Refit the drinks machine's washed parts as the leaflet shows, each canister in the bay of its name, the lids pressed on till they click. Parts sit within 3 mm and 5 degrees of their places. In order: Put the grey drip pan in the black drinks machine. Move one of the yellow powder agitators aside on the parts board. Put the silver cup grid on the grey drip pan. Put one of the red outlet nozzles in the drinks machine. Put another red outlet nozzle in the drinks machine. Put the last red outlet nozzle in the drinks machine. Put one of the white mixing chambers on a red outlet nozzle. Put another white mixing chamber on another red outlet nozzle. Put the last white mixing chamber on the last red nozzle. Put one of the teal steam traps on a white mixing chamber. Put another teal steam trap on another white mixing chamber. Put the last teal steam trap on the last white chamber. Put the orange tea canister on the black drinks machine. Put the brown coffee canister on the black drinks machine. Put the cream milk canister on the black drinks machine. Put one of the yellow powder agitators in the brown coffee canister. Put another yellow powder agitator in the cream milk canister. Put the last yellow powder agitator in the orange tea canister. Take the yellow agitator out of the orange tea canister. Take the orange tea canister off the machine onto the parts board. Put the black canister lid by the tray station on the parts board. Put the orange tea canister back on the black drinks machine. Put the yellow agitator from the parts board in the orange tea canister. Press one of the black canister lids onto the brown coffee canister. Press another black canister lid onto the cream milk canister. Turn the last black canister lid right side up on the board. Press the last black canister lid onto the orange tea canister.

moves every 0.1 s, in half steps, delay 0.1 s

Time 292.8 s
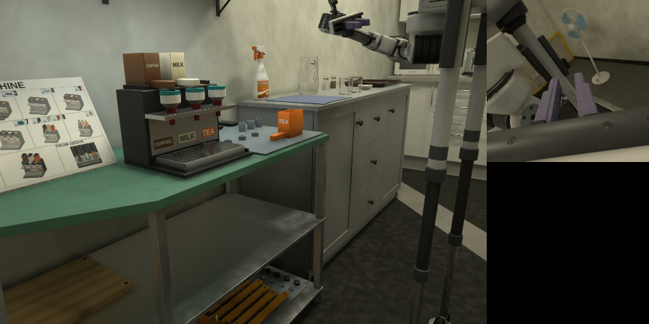C516 R593479565525516404407531481020e662494646

R425574521531526501500e493464499
R428574527531524501500
R428576531532524500500
R427576534532524500500
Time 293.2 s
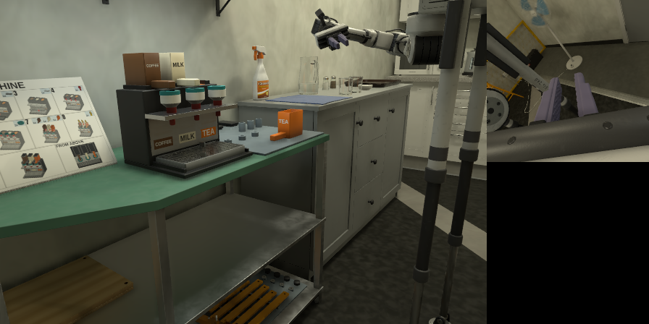C516 R577495570508536407405532504020e660488647

R430576539531524501500e486466499
R431574545531524501500e487462498
R434572551531524503500
R437572556533524502500
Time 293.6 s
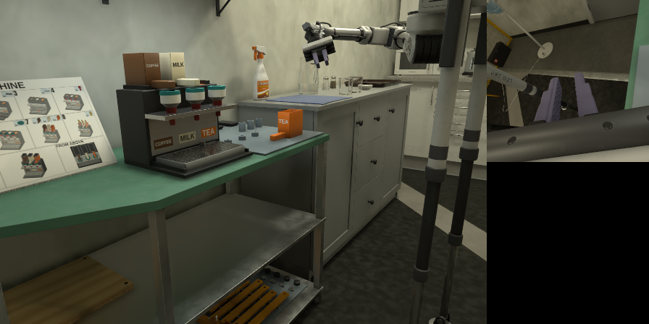C516 R563510580493556417408528527020e656481646

R439570559533522502500
R441568563533522502500
R444566568532522505500e480464493
R447564573532520505500
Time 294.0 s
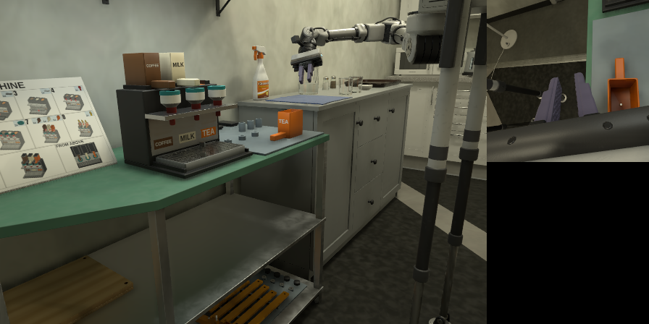C516 R551525593481573435413518546020e652475646

R449560577534520504500
R452556575534518504500
R462544563528516505500
R471532546521512504500
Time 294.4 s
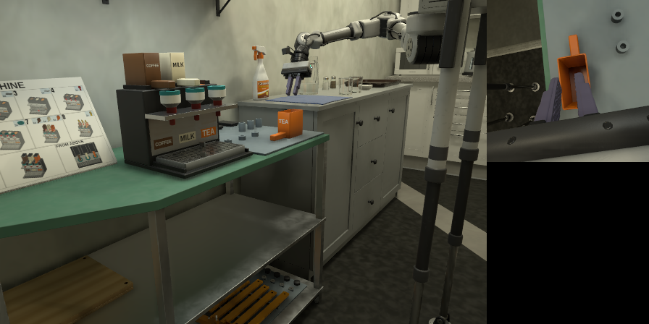C516 R541536608472585456419504559020e647470644

R485518527
R494508510504502500500
hold
hold
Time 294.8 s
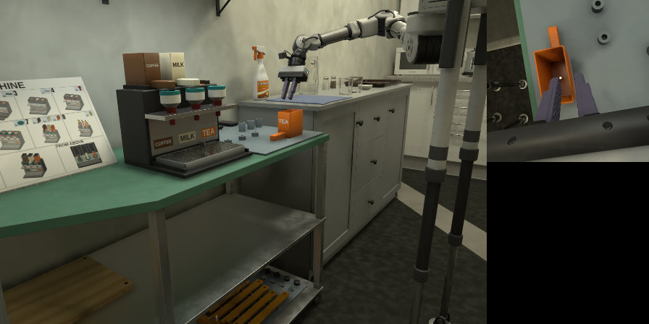C516 R539538612470587461421500561020e646469644

hold
hold
R503512501500502500500
R505524502
R508534502498502501500
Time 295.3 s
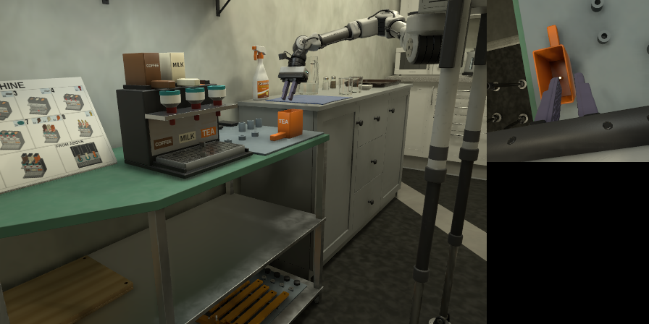C516 R540541612469587461422500562020e646469644

R509536504498502501500
R505536502500502500500
R500534500
R500532500
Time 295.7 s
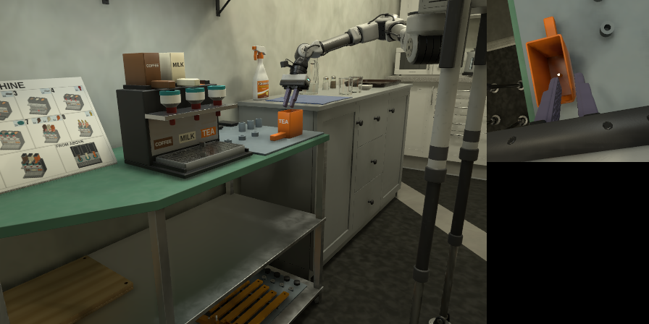C516 R541547613469587461422500563020e647472645

R500528500
R500516500
hold
hold
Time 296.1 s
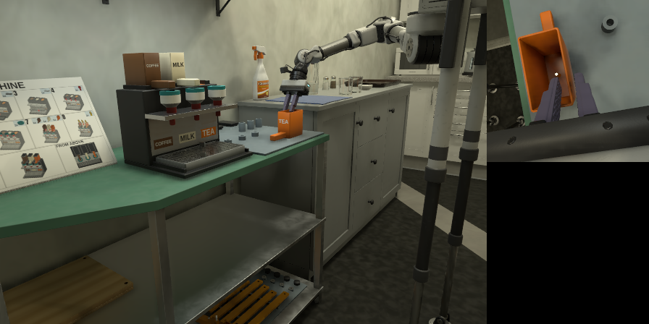C516 R541552613469587461422500563020e646475646

R500500500500500500480
hold
hold
hold
hold
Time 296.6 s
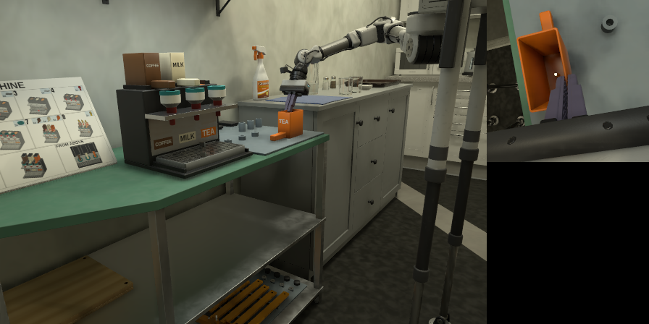C516 R541552613469587461422500563002e646475646

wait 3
R501484502
R503468501
R505452502e512470493
R510444501
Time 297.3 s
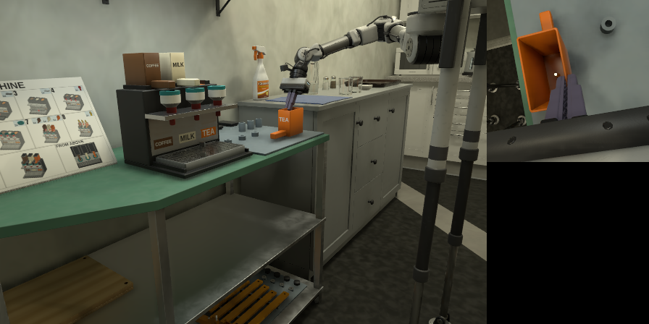C516 R541548613469587461422500563002e647472645

R521436504
R530430504
R534426504
R532428505e544494493
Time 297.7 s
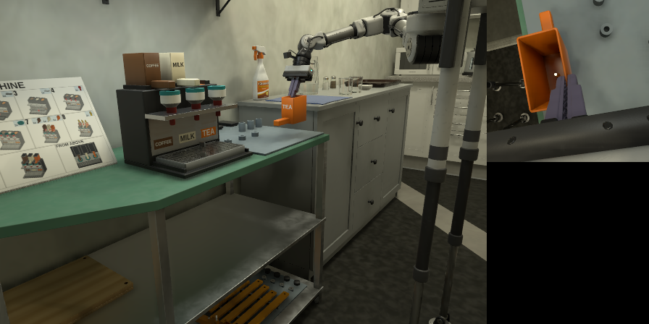C516 R546534613469587461422500563002e655465642

R527440503500500500500e537504497
R522454502
R513472502
hold
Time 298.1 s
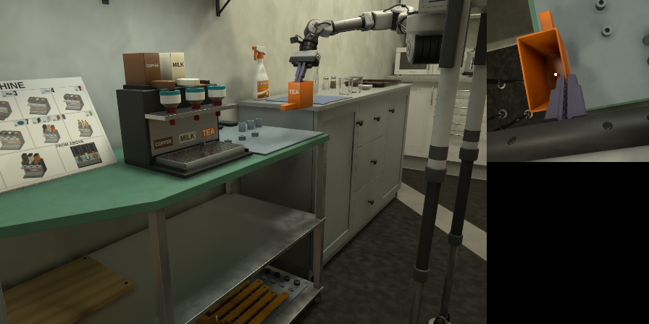C516 R551523614469587462422500563002e660464642

hold
hold
hold
hold
R495492491490504503500
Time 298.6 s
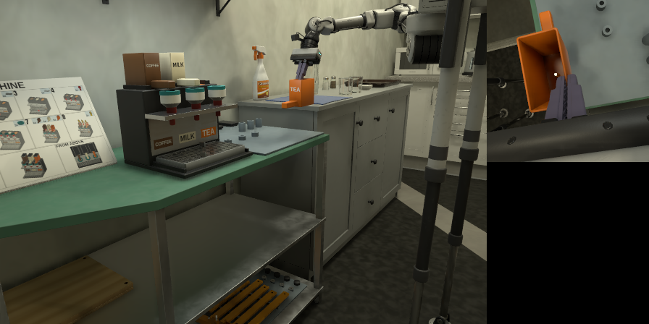C516 R551522614469587462422500563002e661464641

R489482481482508505500
R483472473474512507500
R479468466468516509500
R478468464466516510500
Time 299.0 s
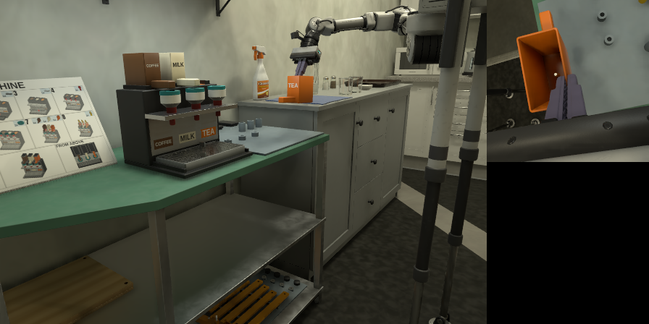C516 R549518610463580452426506568002e662469643

R479466466466516510500
R477464467466516510500
R478464469466516510500
R478464478465518508500
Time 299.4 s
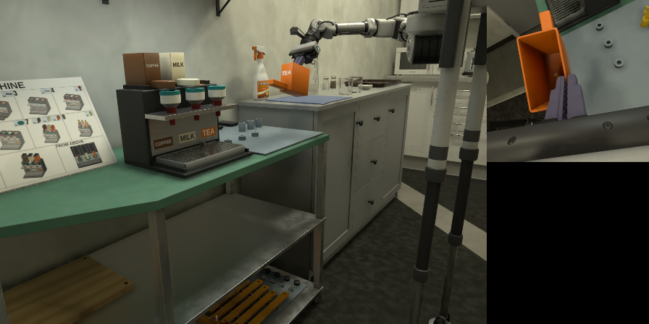C516 R544511603451563440434518573002e664477644

R479462487464518506500
R480460493466518505500
R481460495466518505500
R481458495465520503500
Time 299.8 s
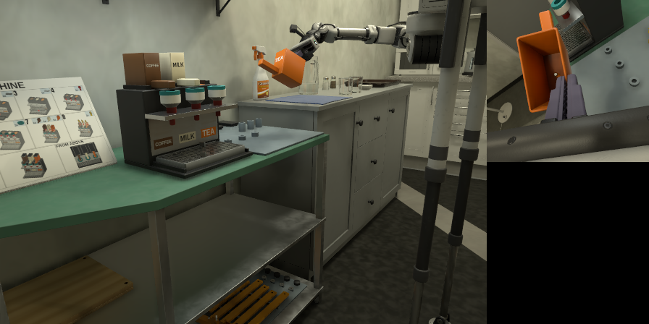C516 R539503600440546434443534575002e666484645

R482458496465520503500
R481460499465518503500
R481464504467518502500
R484466512467518502500
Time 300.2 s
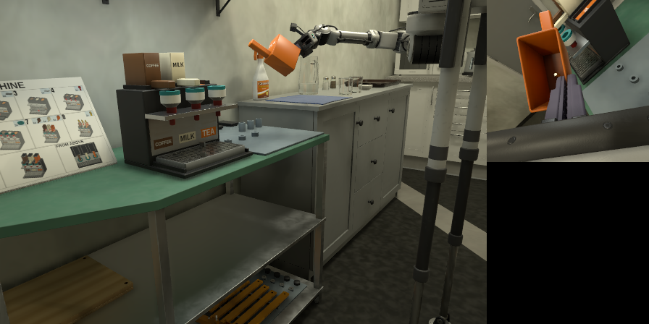C516 R536496599431530434452549573002e667488645

R486468517468520500500
R488472520467520498500
R487472521467518498500
R485472522465518499500
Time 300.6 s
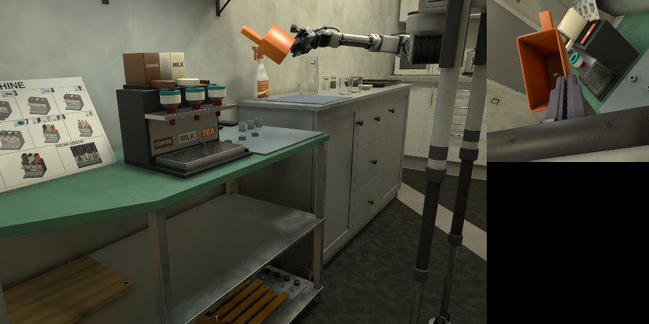C516 R532489603421513440463567564002e669493645

R487474521467518498500
R489480518474516499500
R493484513481512499500
R497490506488506500500
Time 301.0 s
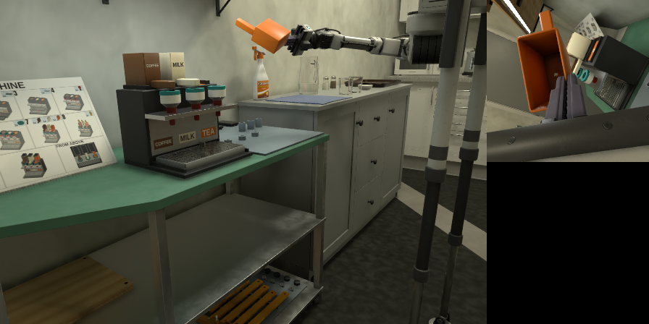C516 R530484607414503449471580552002e670495645

R499496503
hold
hold
hold
R497496506497504499500
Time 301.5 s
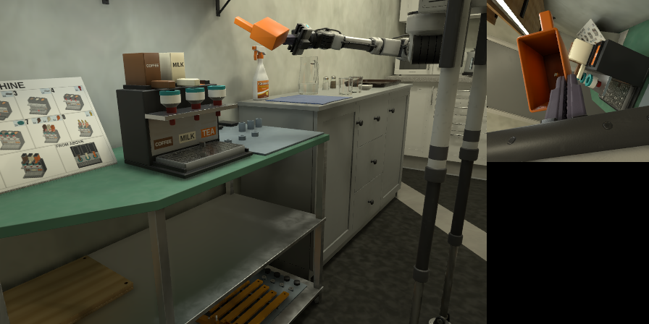C516 R529483608413501450472582550002e670495645

R488492520488512495500
R478486542474524487500
R471484567460536481500
R470486590446546482500
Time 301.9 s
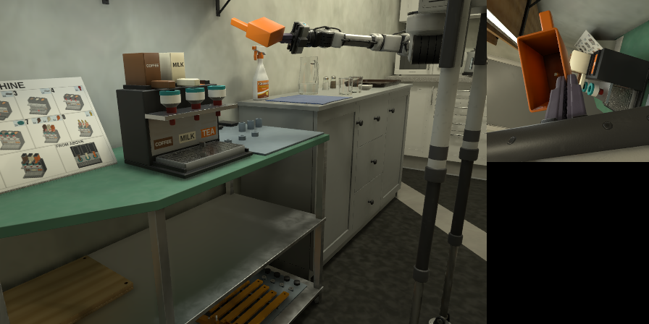C516 R525481616407502465487591539002e671486644

R474496606437554485500
R482506611434556489500
R493514607439552493500e499490498
R502516593450546501500e499516503
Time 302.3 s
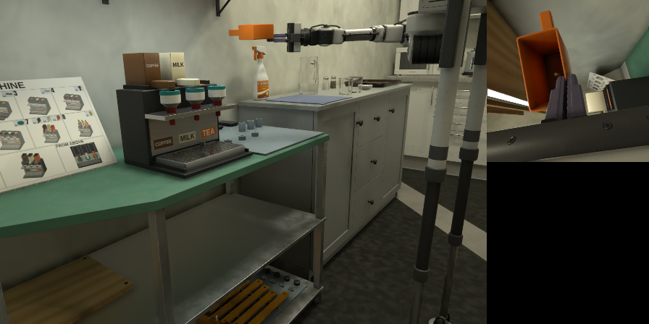C516 R522481638400502502502600496002e671479643

R507518574463536503500e500528504
R507514544477524504500
R505506520488512502500
hold
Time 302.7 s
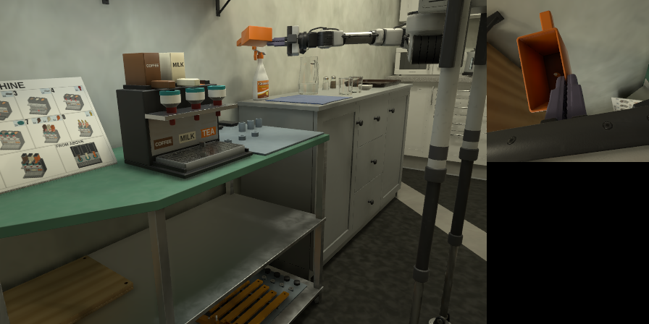C516 R523484649402502520498597478002e672482644

R500498500501500502500
hold
hold
Re501514502
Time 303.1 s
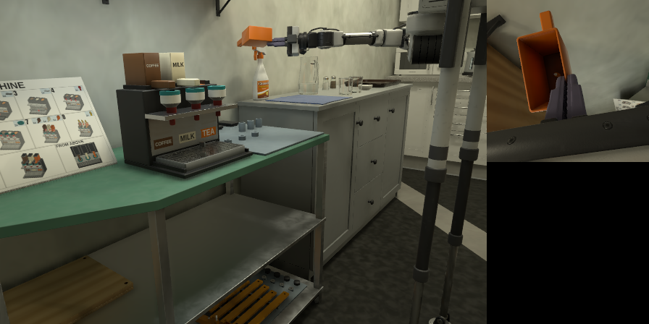C516 R523484649402502521497597477002e671483644

Re497536504
Re498556505
Re494566506
Re490570503
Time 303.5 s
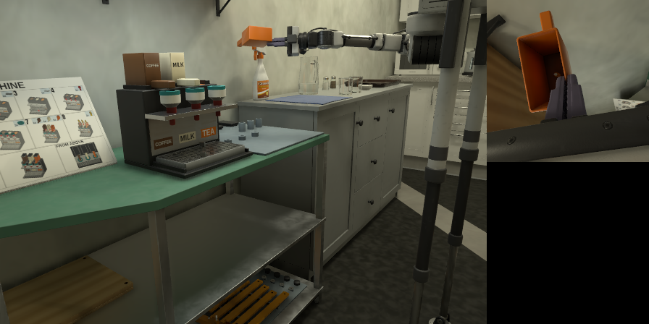C516 R523484649402502521497597477002e671492645

R500498500e489570501
R501498502501500502500e487576498
R503500501e488574495
R509510500493504495500e495542496
